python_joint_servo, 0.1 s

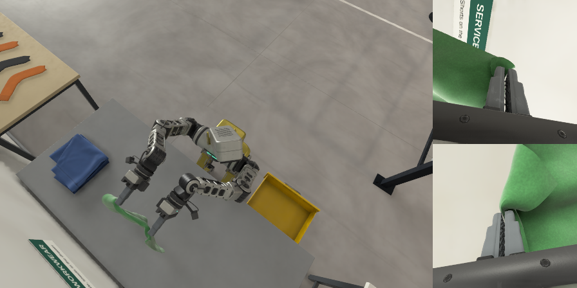R joints 140 4 -87 41 73 -73 -51, 589 -69 1357, 96 0 -28, -28 0 -96, 3. L joints 138 9 -83 45 70 -74 -53, 592 96 1355, 96 -1 -28, 28 0 96, 4. Torso joints 240. Base. Camera 532 267 2217, -37 -21 -91, -61 79 6
right.servo_j([2.446, 0.073, -1.522, 0.713, 1.276, -1.275, -0.898])
right.gripper.move(0.003)
left.servo_j([2.410, 0.157, -1.450, 0.787, 1.224, -1.289, -0.923])
left.gripper.move(0.004)
torso.move(0.240)
base.move(0.000, 0.000, 0.000)

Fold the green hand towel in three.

right.servo_j([2.413, 0.120, -1.604, 0.828, 1.243, -1.182, -0.786])
right.gripper.move(0.000)
left.servo_j([2.361, 0.212, -1.492, 0.891, 1.178, -1.198, -0.846])
left.gripper.move(0.000)
